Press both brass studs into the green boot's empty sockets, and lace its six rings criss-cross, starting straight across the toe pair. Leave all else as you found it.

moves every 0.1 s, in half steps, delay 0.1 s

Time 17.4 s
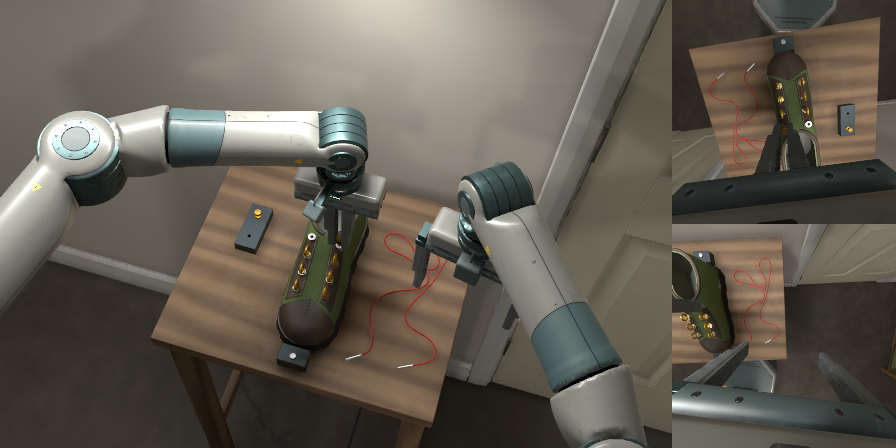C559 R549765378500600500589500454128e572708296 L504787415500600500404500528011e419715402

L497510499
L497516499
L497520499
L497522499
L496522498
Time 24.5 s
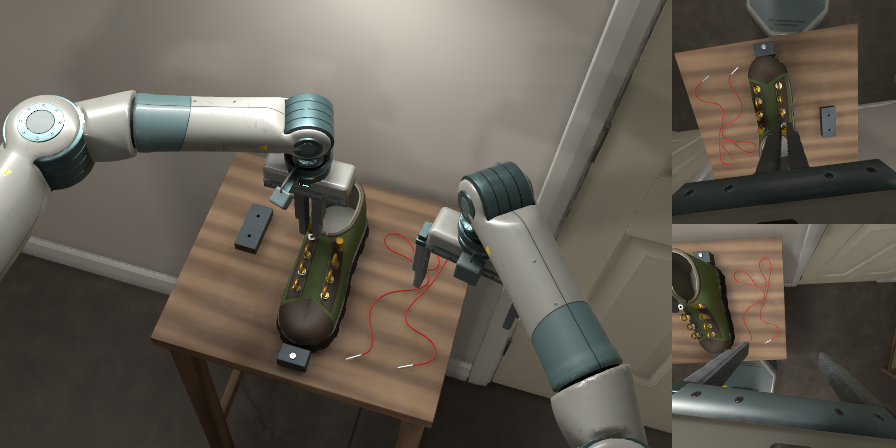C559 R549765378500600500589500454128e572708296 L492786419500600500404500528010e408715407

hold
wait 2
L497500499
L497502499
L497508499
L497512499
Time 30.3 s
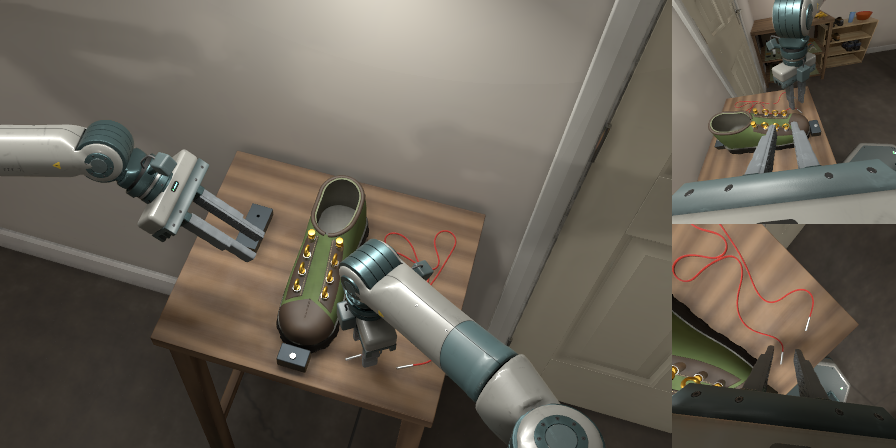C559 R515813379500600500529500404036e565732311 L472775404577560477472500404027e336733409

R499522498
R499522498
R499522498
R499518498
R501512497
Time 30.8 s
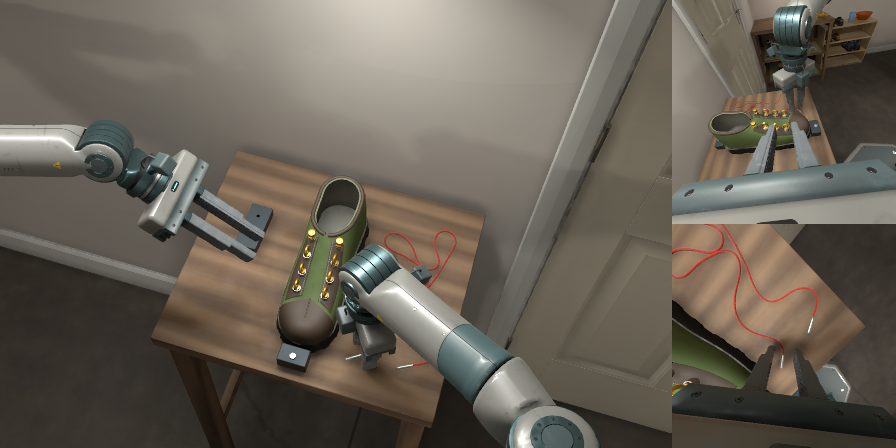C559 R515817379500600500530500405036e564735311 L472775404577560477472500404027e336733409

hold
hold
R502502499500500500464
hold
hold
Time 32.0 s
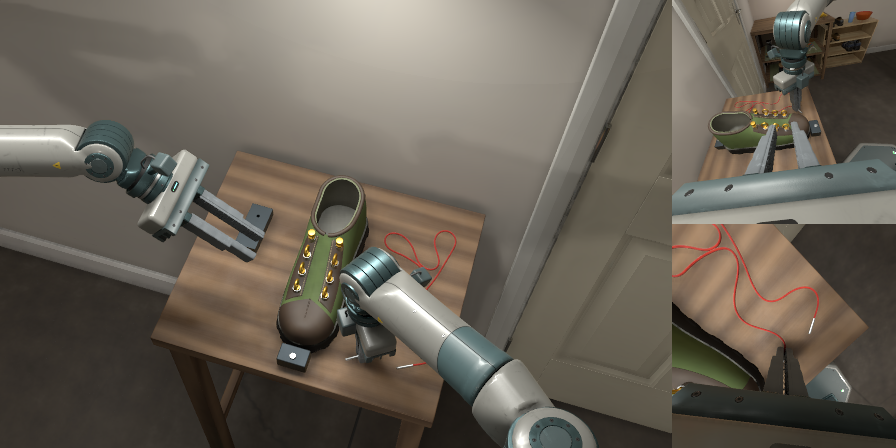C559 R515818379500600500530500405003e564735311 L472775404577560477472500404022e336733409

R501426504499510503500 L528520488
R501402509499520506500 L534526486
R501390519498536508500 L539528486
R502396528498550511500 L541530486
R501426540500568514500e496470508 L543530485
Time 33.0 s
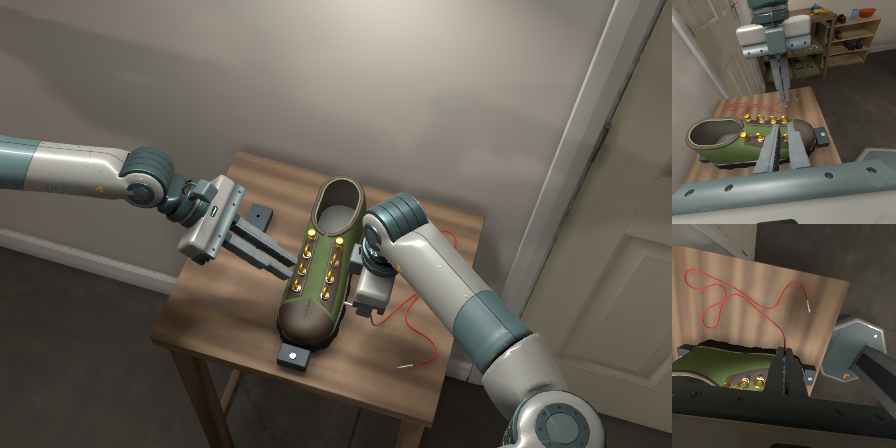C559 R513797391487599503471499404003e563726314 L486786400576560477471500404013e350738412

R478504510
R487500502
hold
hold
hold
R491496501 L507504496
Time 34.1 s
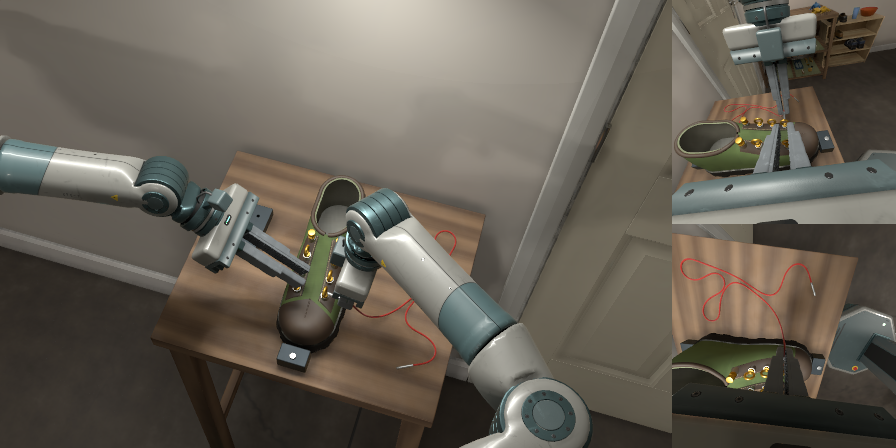C559 R506798394484599505469500405003e561727317 L491790399576560477471500404013e355740413

R473496506506496515500 L533526488
R477496506506496515500 L533522488
L522516490
hold
hold
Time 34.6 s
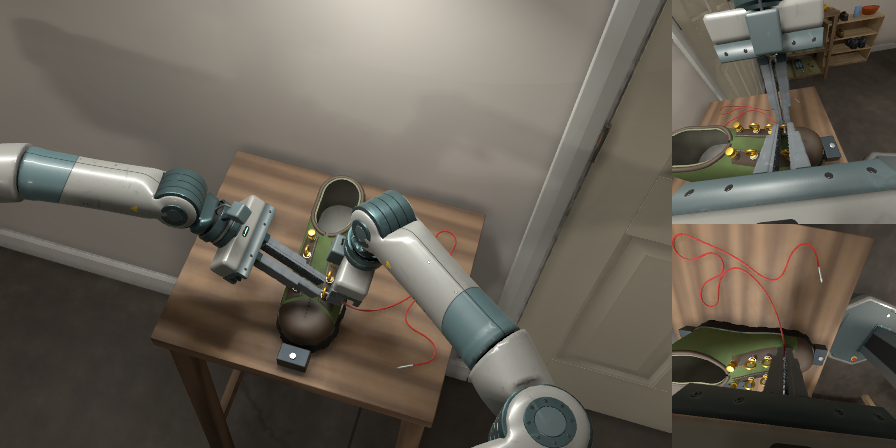C559 R502797395475597507472500404003e561730316 L497794397576560477471500404013e361743413

hold
hold
R499498498 L499498498500500500486
hold
hold
hold
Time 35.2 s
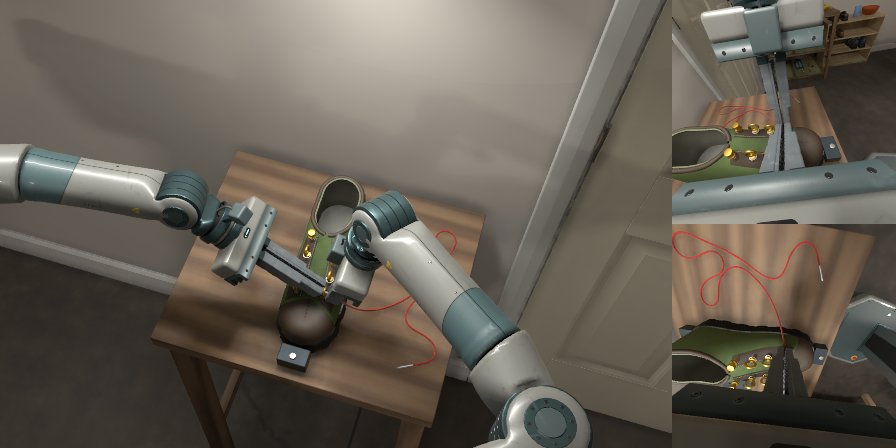C559 R502797395475597507472500404003e561730316 L497794397576560477471500404003e361743413

hold
hold
R498498497500500500510
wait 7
R502486499 L493496500501500502500
R502474499 L486494500502500506500
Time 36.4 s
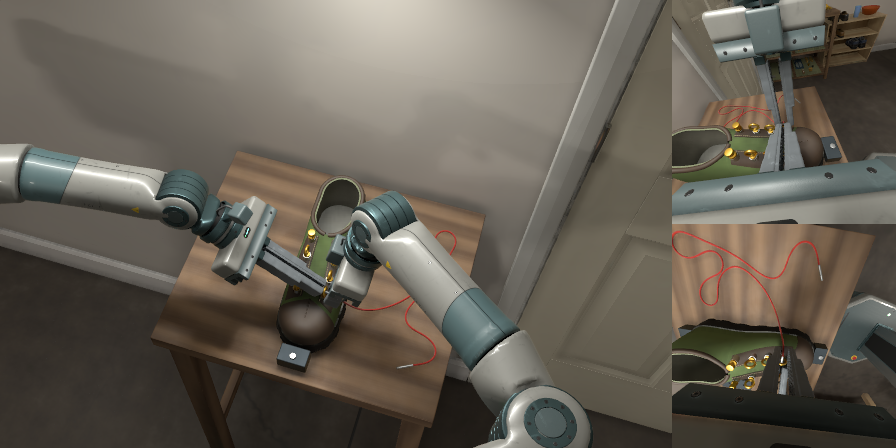C559 R502797395475597507472500404013e561730316 L497794397576560477471500404003e361743413

R502462499 L476490504503500508500
R496458498500500500505 L472488505504500509500
R487464502502500503500 L468482507503500508500
R475474505502500506500 L467478505503500508500
R462484509503500508500 L467474508502500506500
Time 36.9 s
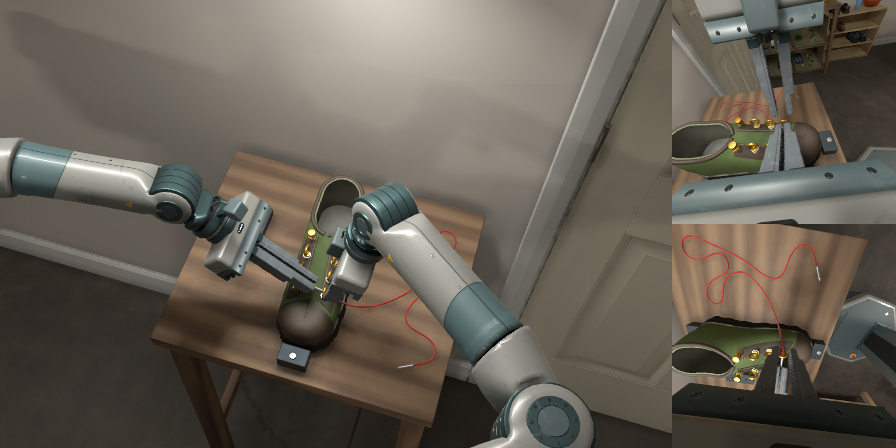C559 R501791395474596508472500404018e561727316 L492792398573564479472500404003e358738413

R455488512502500511500 L468474507502500506500
R455494512502500511500 L476480504
R461498510502500511500 L482484502
R473508506 L491492501499500503500
R483514504
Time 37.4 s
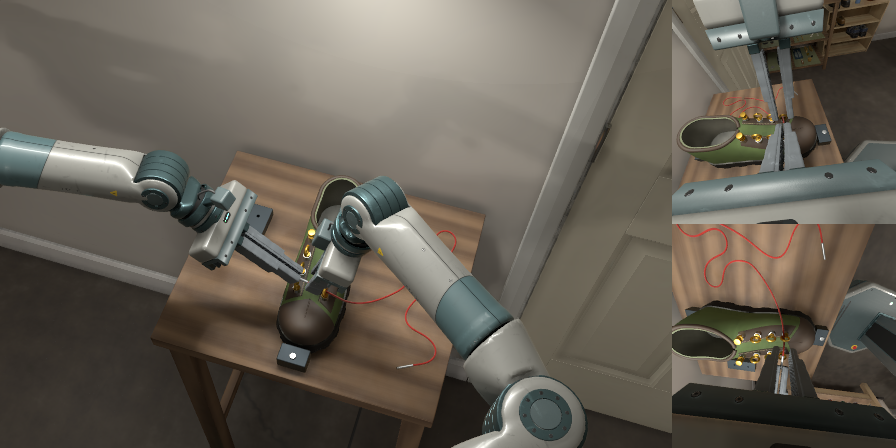C559 R493789398468594509472500404018e559729319 L487789400571567479472500404003e354735413

R493514500
hold
hold
hold
hold
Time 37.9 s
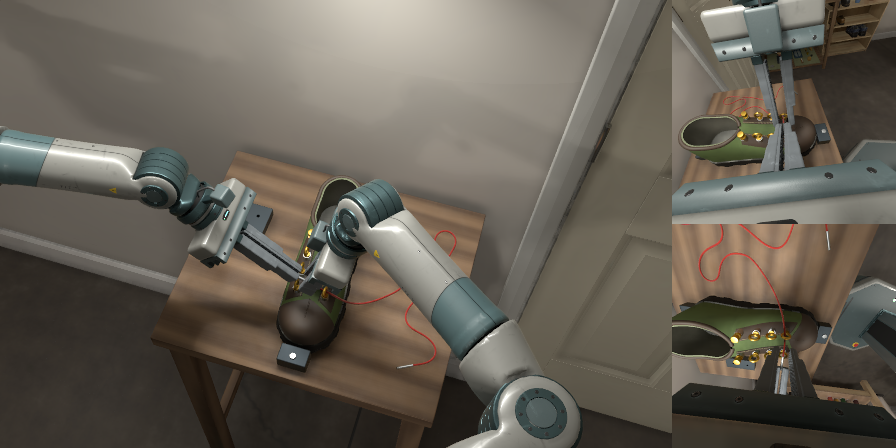C559 R492792398467594509472500404018e559730319 L487788400571567479472500404003e354735413

R499498498502500499482
hold
hold
hold
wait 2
L501498497502500499510
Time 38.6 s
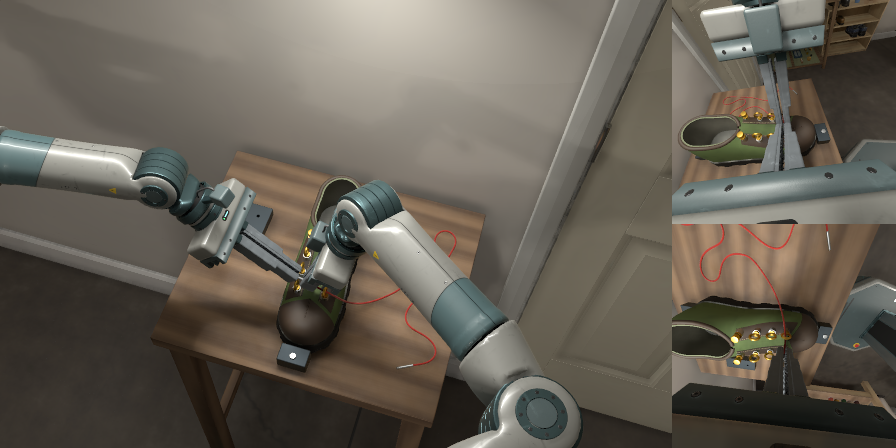C559 R492792398468594510471500404003e559730319 L487788400571567479471500404003e354735413

hold
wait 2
L499498498
hold
hold
R501498497499500498500 L488488501
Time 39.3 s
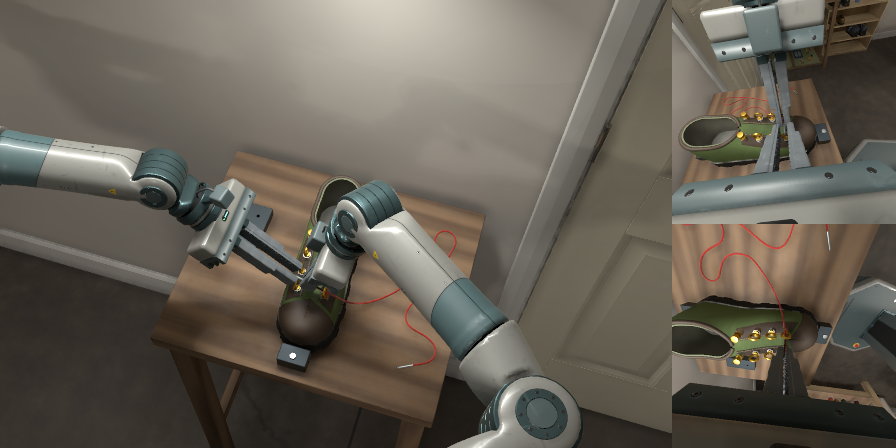C559 R492792398468594510472500404003e559730319 L487788400571567479471500404013e354735413

R503498498498500494500 L476480504499500498500
R507500496494500480500 L464480508498500494500
R509500496490500463500 L455490509497500488500
R514500493485500445500 L453508510494500480500
R517498493481500433500 L453520510492500474500
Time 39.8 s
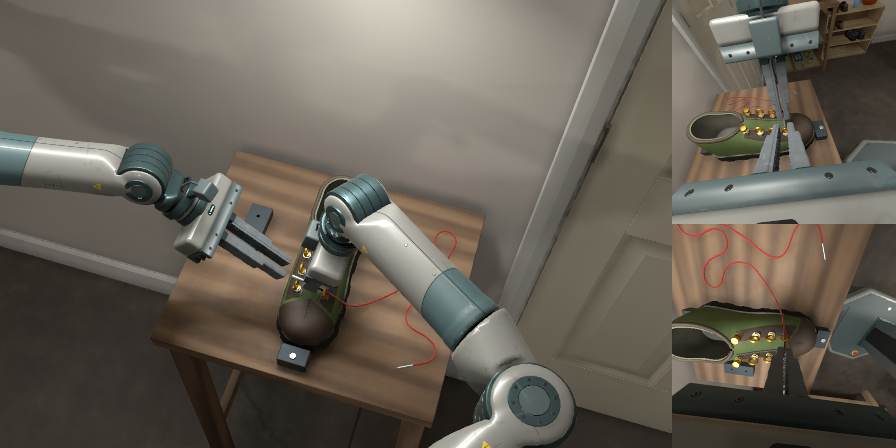C559 R494792398482598505472500404003e554725325 L481786402574563478472500404013e345737412

R520496491479500427500e401426589 L459528511492500474500
R522496493479500427500 L465526509493498476500e445558472
R519496492482500437500 L477518506e465540480
R515498494487500453500 L487508502498500489500e482524488
R510498493493500471500 L496502498e497516495
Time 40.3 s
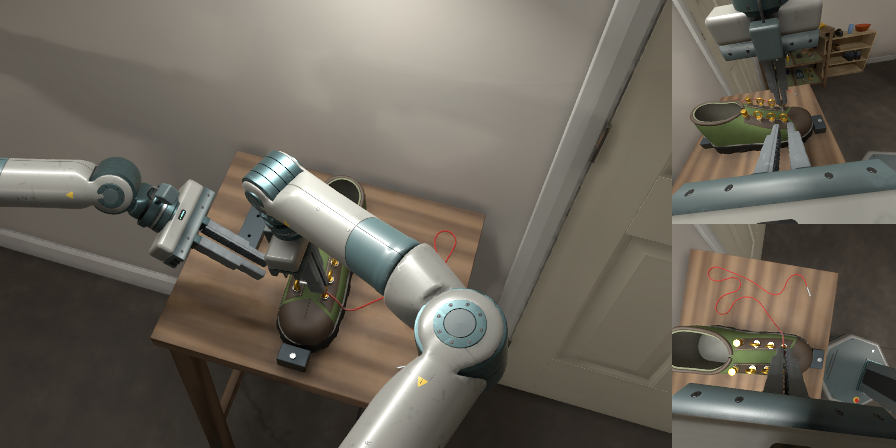C559 R497792397527596492472500404003e536713340 L474791404583551476472500404013e335747407

hold
L502498496500500500500
hold
R501500497
hold
hold
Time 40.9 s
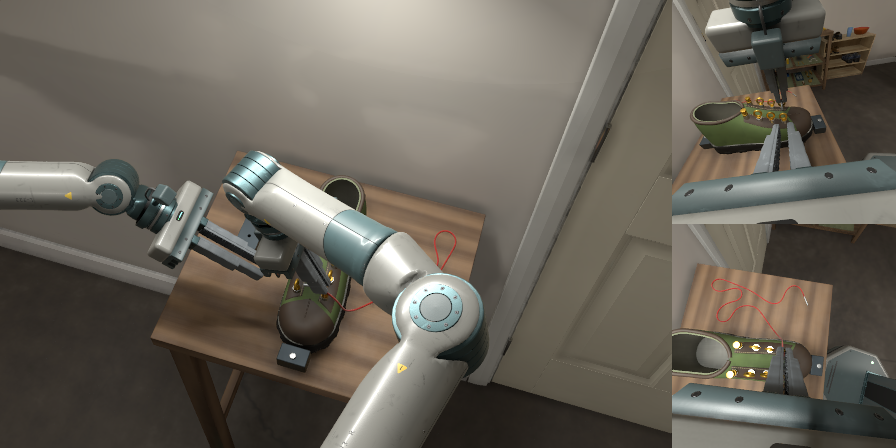C559 R498792397533594490472500404003e533713342 L474791404583550476472500404013e334748406

hold
R502500496
hold
L502498496
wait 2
R494502499 L502498496
R487504502499500503500 L505498497
R479508505501500504500 L507500496
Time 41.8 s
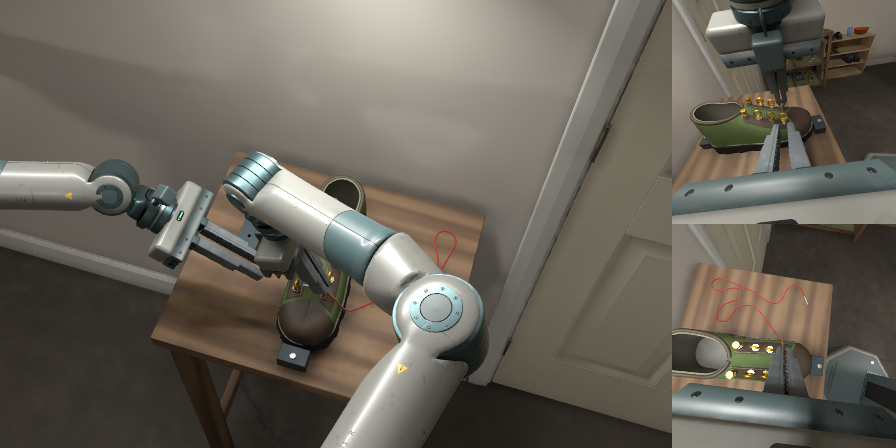C559 R497793397533594490472500404003e533713342 L474791403583550475472500404013e335748407

R477510506502500511500 L509502496
R479510505506500520500 L516508492
R481510504510500529500 L527514489
R484510501511500538500 L538520484
R486512500512500543500 L542522484
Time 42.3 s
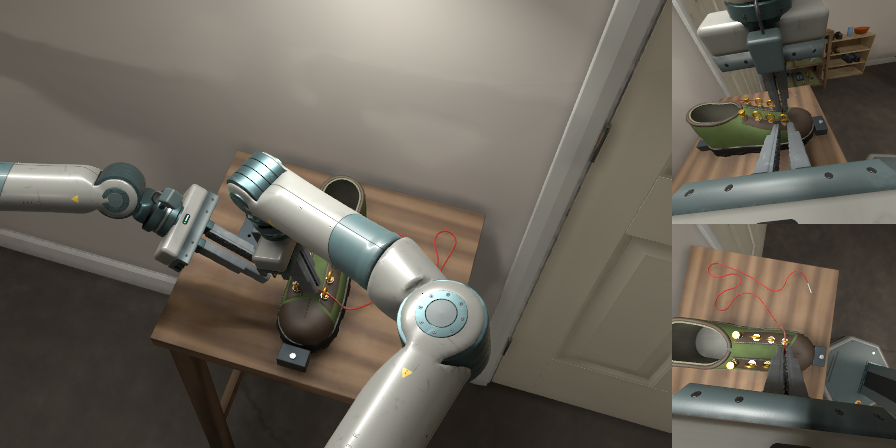C559 R493795398520598494472500404003e537716340 L478793402583550475472500404013e338749407

R488508501511500538500 L541522486
R488506501509500530500 L537520487
R493502500506500520500 L525514490
hold
hold
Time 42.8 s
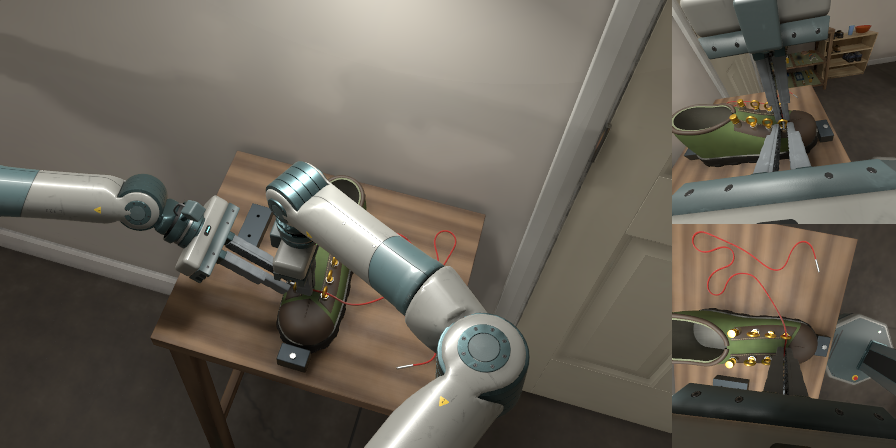C559 R491797399500600500472500404003e545722334 L484797401583550475472500404013e344751409

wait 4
R499496498
hold
hold
L501498497500500500487
hold
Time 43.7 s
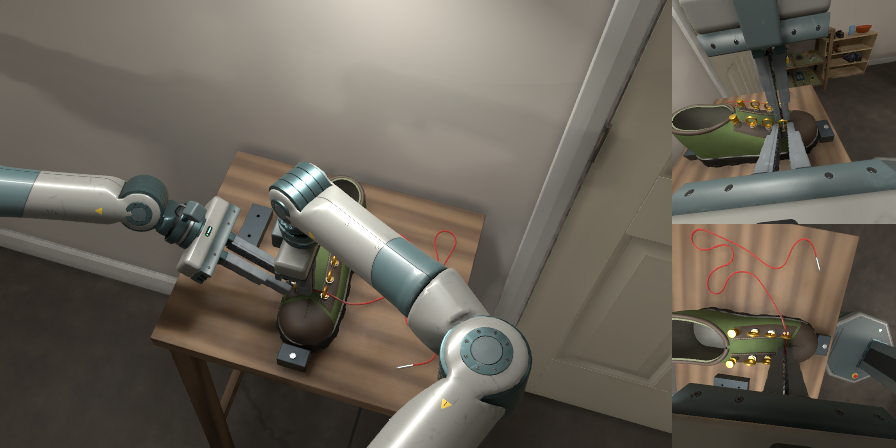C559 R491796399500600500472500404003e545722333 L484797400583550475472500404013e344751409

hold
hold
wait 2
R501498497500500500510
hold
hold
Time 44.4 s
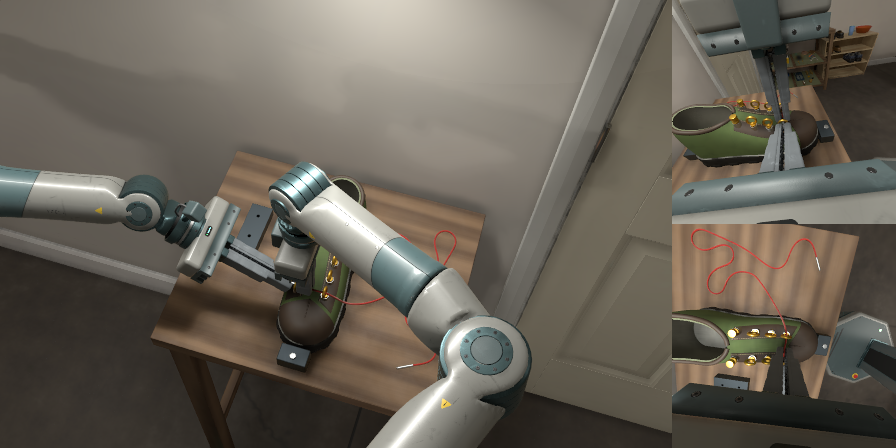C559 R491796399500600500472500404013e545722334 L484797401583550475472500404003e344751409

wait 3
R501486497 L493496500502500503500
R502474496 L482492502503500508500
R502460496 L467482508505500514500
R498456497501500502509 L452468511507500522500
R484456501504500509500 L440452514509500530500
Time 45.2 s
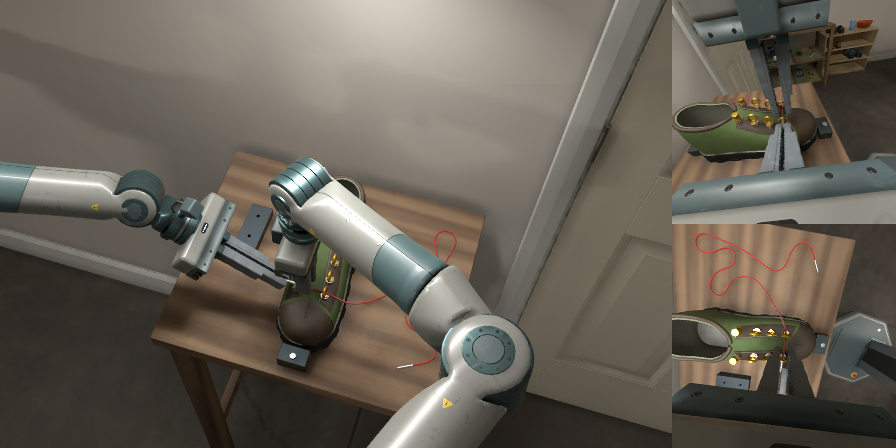C559 R491792399499600500472500404015e546719333 L480796402580555477472500404003e342746409

R464456508506500520500 L432436517510500537500
R440452514510500532500 L426426519513500540500
R421444522512500543500 L424424520513500540500e492396506
R409440526514500549500e505514497 L427428518511500538500e495406503
R409440526514500549500e505532497 L438438516508500533500e498422501
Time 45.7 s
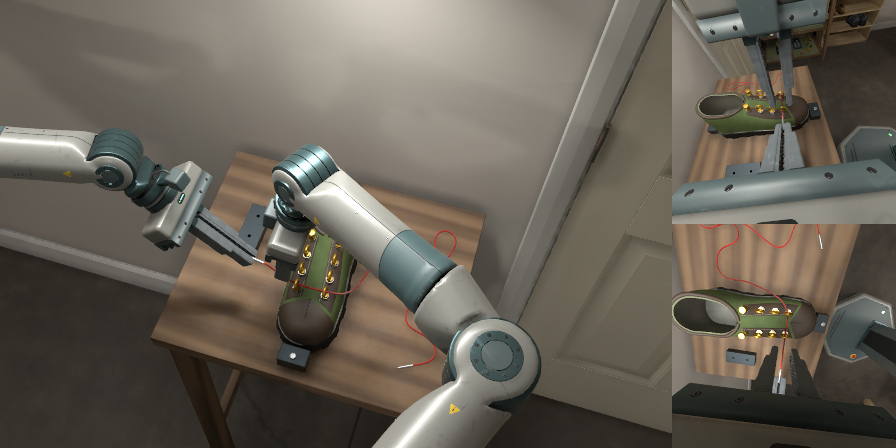C559 R479782402479598506472500404022e547720332 L466782406564575482472501404003e338727411

R420458521513500540500 L455458509506502523500e500448500
R438478516510502529500 L476474504e503472501
R459498511507502517500 L491488501502500506500e508488502
R475512505504500509500
hold
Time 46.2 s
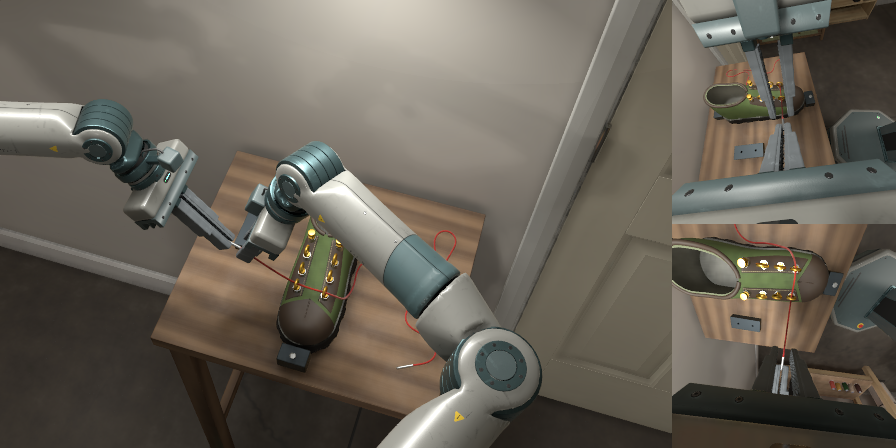C559 R467778406460591512471500404022e547725332 L460777408555582484472500404003e338720410

R496506498
hold
hold
hold
R501500497500500500478
hold
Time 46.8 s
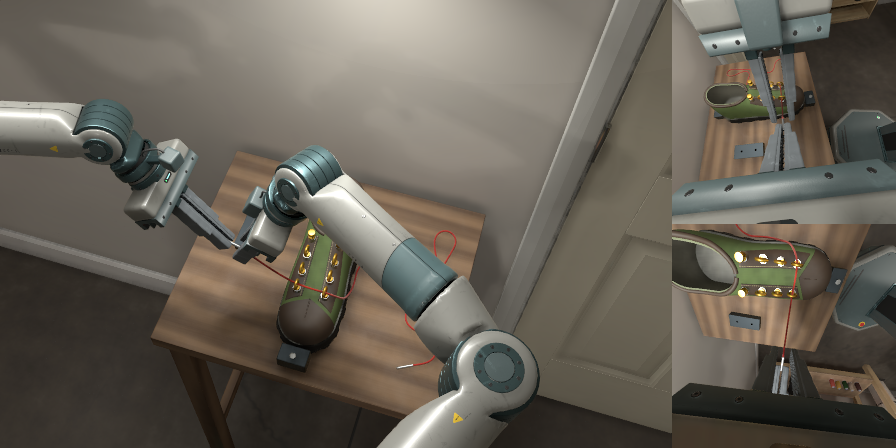C559 R467779406460591512472500404022e547726332 L460777408555582484472500404003e338719410

hold
hold
L501498497
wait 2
L501498497500500500510
hold
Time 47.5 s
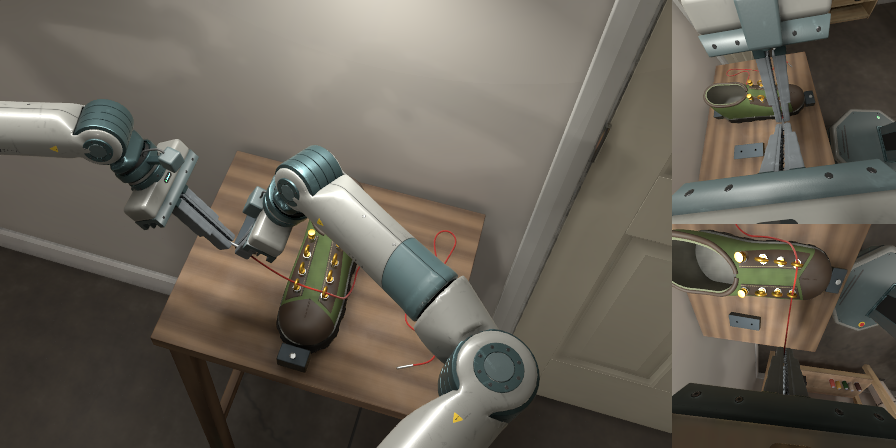C559 R467779406460591512472500404003e547726332 L460777408555582484472500404013e338720410

hold
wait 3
R509500496499506498500 L494486502
R517504496496516498500 L490476510498502494500
R524506500488544493500 L499480530493506478500
R528506505480574489500 L515496550486512461500
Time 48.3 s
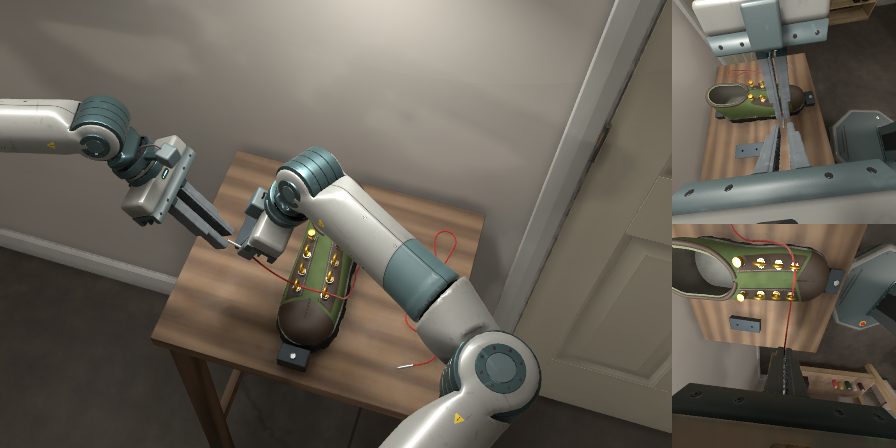C559 R469780406462591513464498407003e548726331 L459774409558580482471500404013e336720410

R527504511474602484500 L532516568480514446500
R525502515470618481500 L540526577478514440500
R523500513467628479500 L536526563484510448500
R526498509467634479500 L524516542490506463500
R525498505465636480500 L512506518
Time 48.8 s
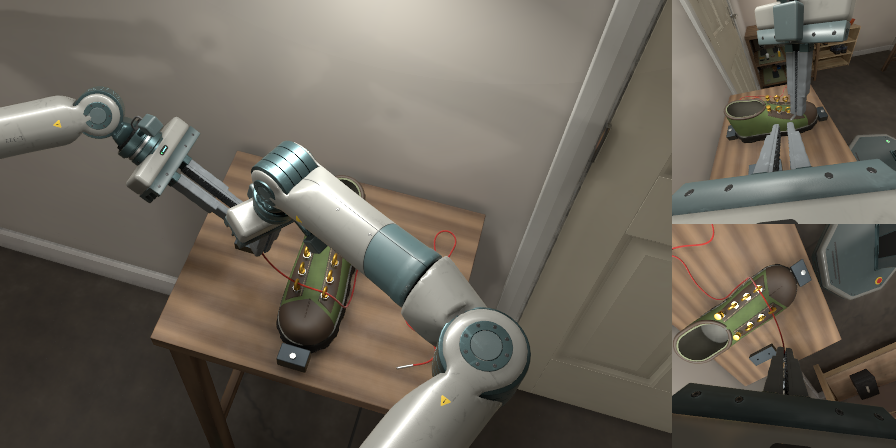C559 R474781409485598514409492460003e542716336 L466779422578553467462499407013e335741408

R524498500465636485500
R523502491464636498500e454482531
R524506486465636509500
R524510481469636521500
R521512478470636527500
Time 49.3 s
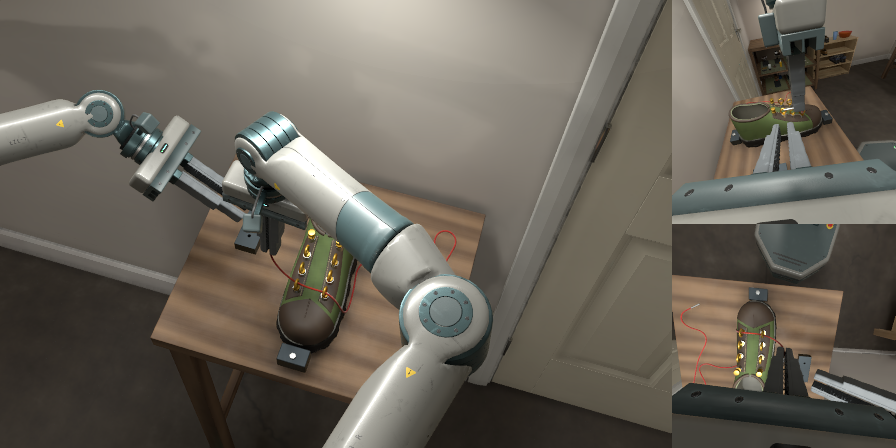C559 R478782408492600498415494552003e535712341 L466779423580550467462500408013e335743408

R521512478473636531500
R521512481474634532500
R526516482476618529500
R533522485481596525500
R537526487488564518500
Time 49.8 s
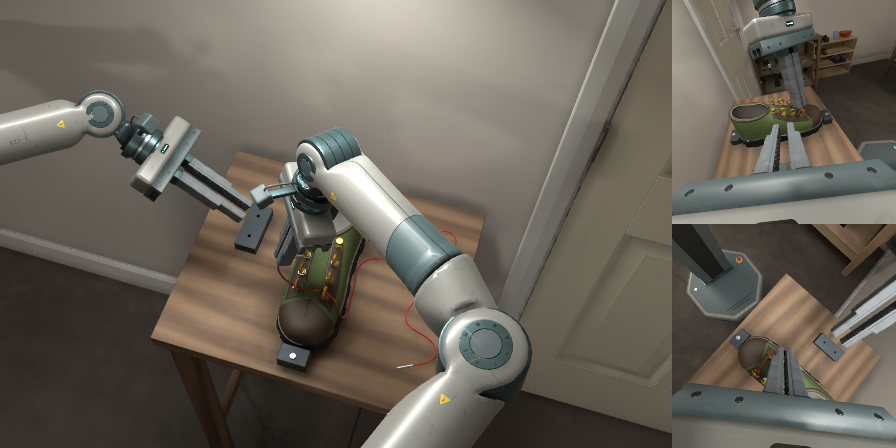C559 R483785404469595498486498599003e547718332 L466779423580550467462500408013e335743408

R541530489494538509500
R536526492498518504500
R528520495
R518514495
hold
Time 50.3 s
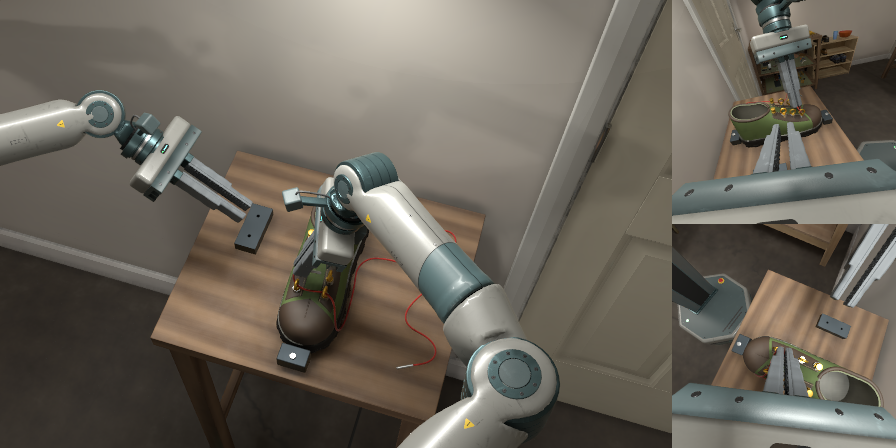C559 R489790403464593501503500600003e553722327 L466779423580550467462500408013e335743408

hold
R501498497
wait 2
R509502499501502497500
R516506499500504493500
R523510501499510484500
R523512501496516473500
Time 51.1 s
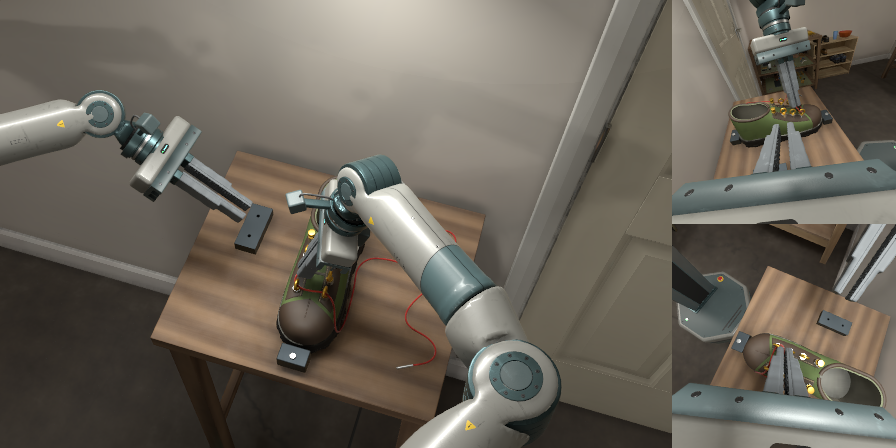C559 R491791403466594501504500600003e553722327 L466779423580550467462500408013e335743408

R520512501495520465500
R519512499495522457500
R519510499495522457500
R516508499495522460500
R513504498496516473500
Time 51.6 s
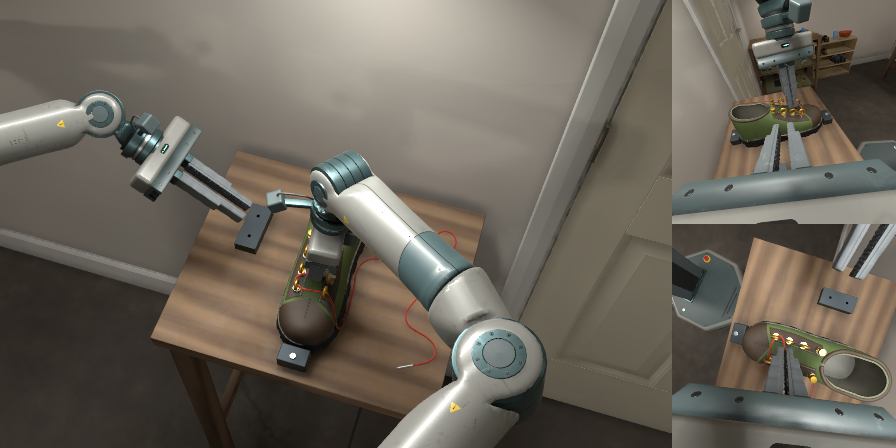C559 R495794404491600501518501598003e546714332 L466779423580550467462500408013e335743408

hold
hold
hold
hold
hold
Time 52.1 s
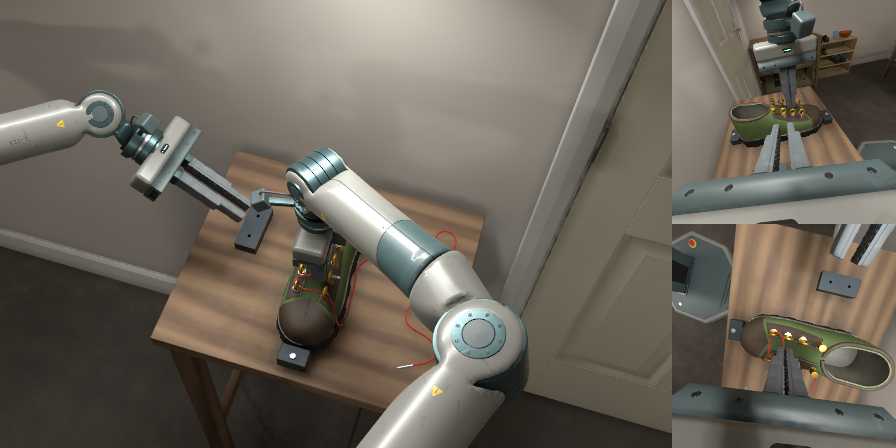C559 R496795404500600500523500597003e544712334 L466779423580550467462500408013e335743408

R501500497500500500510
hold
hold
R501498497
hold
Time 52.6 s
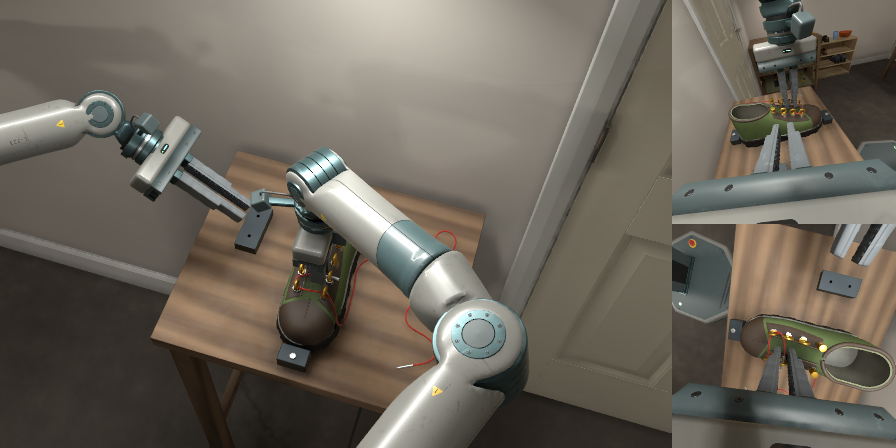C559 R496795404500600500523500597013e544713334 L466779423580550467462500408013e335743408

hold
hold
R499484498
R499472498
R499464498
R507466496 L501498497
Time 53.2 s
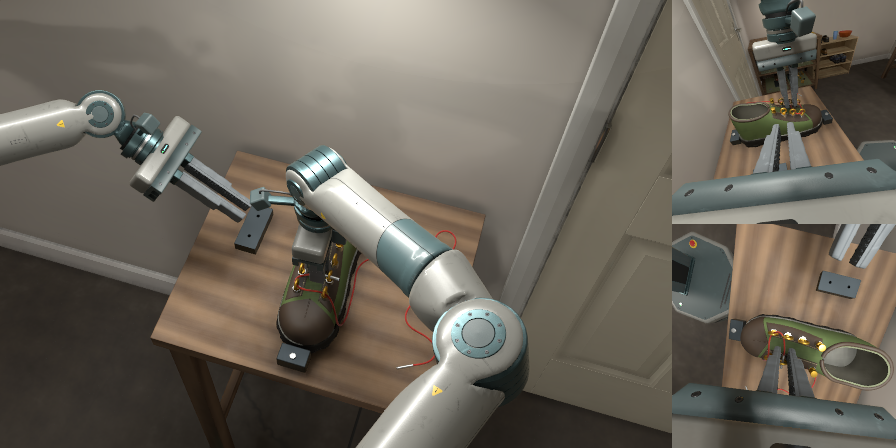C559 R496793404500600500523500597013e544711334 L466779423580550467462500408013e335743408

R525474490500504500500
R545486484e521486478
R551496482500506500500e525492476
R546506483e521500481
R529516490e512514492
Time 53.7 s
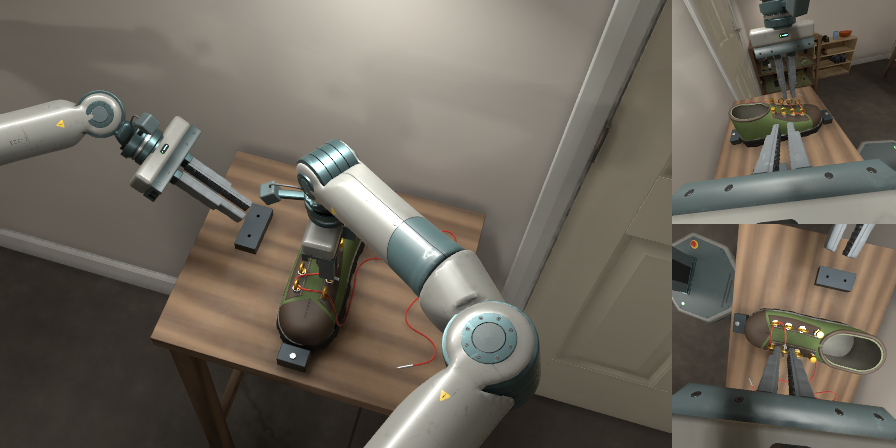C559 R502789402500600500526500597013e548708330 L466779423580550467462500408013e335743408

R514528495
R502534499
R499534498
R498524497
hold
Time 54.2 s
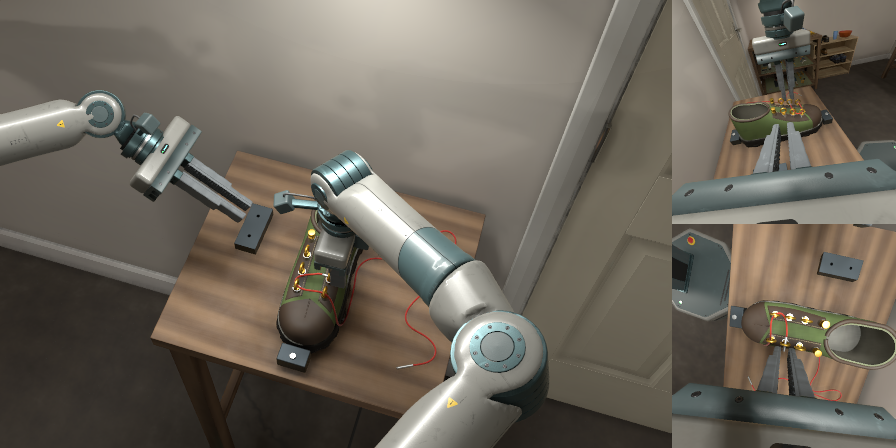C559 R505795402500600500526500597013e548712330 L466779423580550467462500408013e335743408

hold
hold
hold
R499498498500502500487
hold
hold
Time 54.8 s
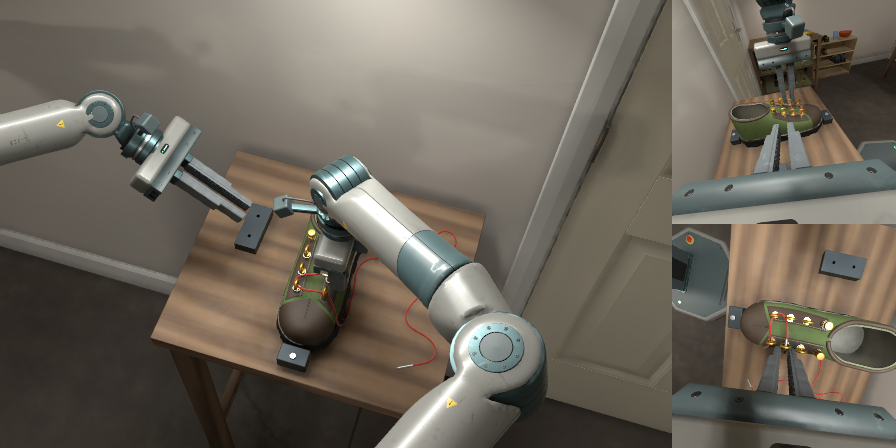C559 R504796402500600500527500596004e548712330 L466779423580550467462500408013e335743408

R501498497
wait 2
R508496494
R518496495500498500500
R538494496500494500500
R556496501500488500500
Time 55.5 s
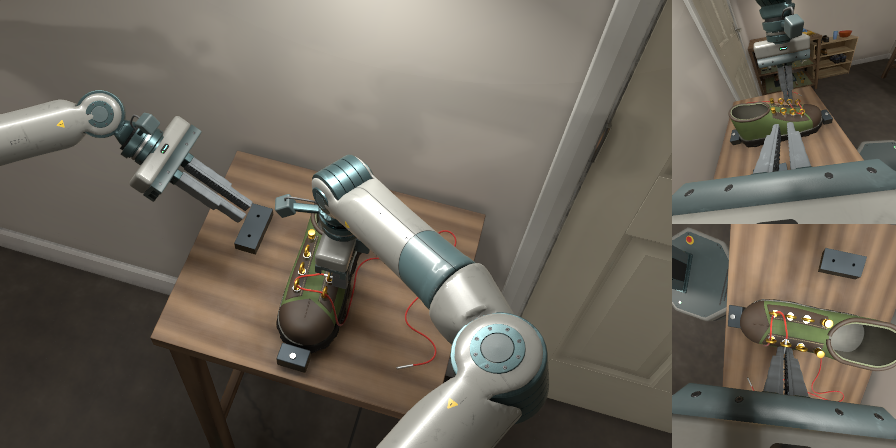C559 R506796402500600500526500597003e549712329 L466779423580550467462500408013e335743408

R579498509502478499500
R594500518502470499500
R605502523502466499500
R610504527502464499500
R607510529502464499500
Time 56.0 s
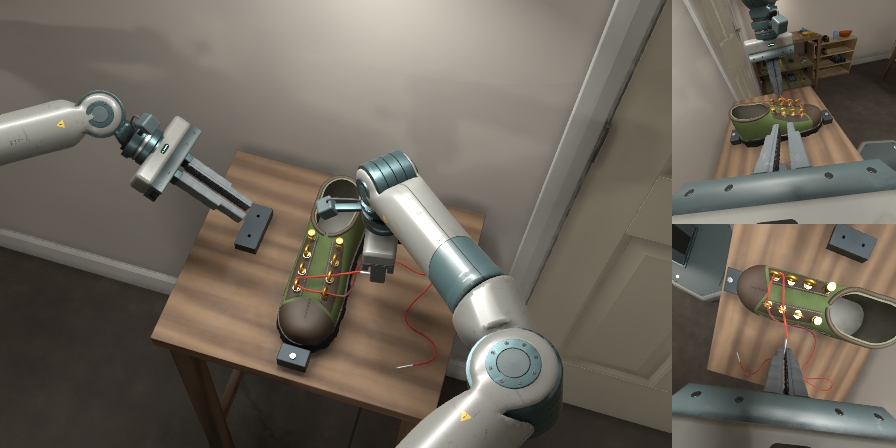C559 R524796405500600500507500600003e553715326 L466779423580550467462500408013e335743408

R603518534502464499500
R595530537502466499500
R586540541501468497500
R578546544501468497500
R574550544502470499500
